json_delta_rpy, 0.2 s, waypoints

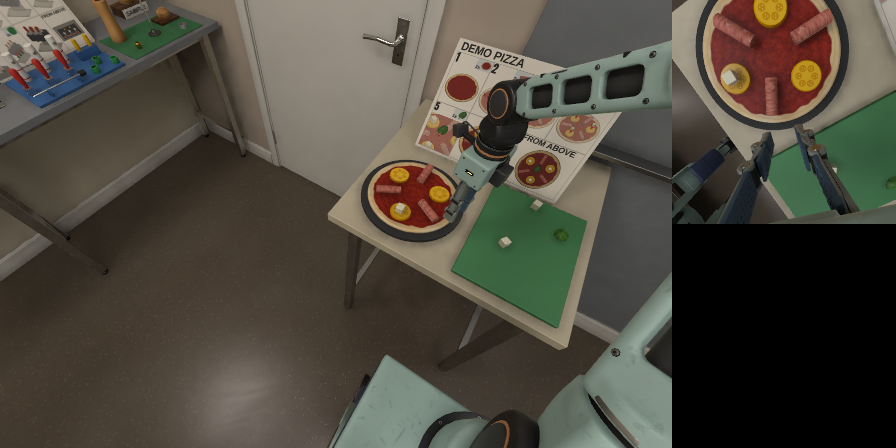R 489 181 98, -1 1 -100, 96 -27 -1, 36. Base. Camera -22 175 673, 46 31 -83, 56 -83 0

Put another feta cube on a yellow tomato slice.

{"arm": {"position": {"x": 14.0, "y": -50.3, "z": -1.9}, "rotation": {"roll": -0.3, "pitch": 0.3, "yaw": -6.6}}, "base": {"forward": 0.4, "left": 0.2, "turn_left": 0.0}}
